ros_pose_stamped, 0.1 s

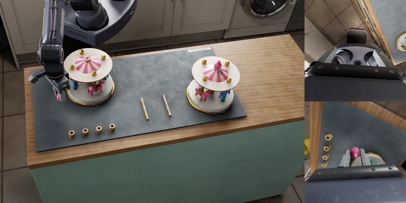R 228 -666 134, 0 -1 -100, -91 42 -1, 29. L 304 55 423, 0 0 -100, 0 -100 0, 110. Base. Camera 919 -1418 1276, -24 60 -76, 90 42 6
right_pose: {position: {x: 0.2279, y: -0.6655, z: 0.1335}, orientation: {x: 0.538, y: -0.843, z: 0.004, w: 0.000}}
right_gripper: {position: 0.0289}
left_pose: {position: {x: 0.3040, y: 0.0547, z: 0.4229}, orientation: {x: -1.000, y: 0.000, z: 0.001, w: 0.001}}
left_gripper: {position: 0.1100}
base: {forward: 0.0000, left: 0.0000, turn_left: 0.000}

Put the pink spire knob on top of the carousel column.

right_pose: {position: {x: 0.2326, y: -0.6217, z: 0.1866}, orientation: {x: 0.711, y: -0.703, z: 0.000, w: -0.003}}
right_gripper: {position: 0.0004}
left_pose: {position: {x: 0.3040, y: 0.0544, z: 0.4229}, orientation: {x: -1.000, y: 0.000, z: 0.001, w: 0.000}}
base: {forward: 0.0000, left: -0.0001, turn_left: 0.000}
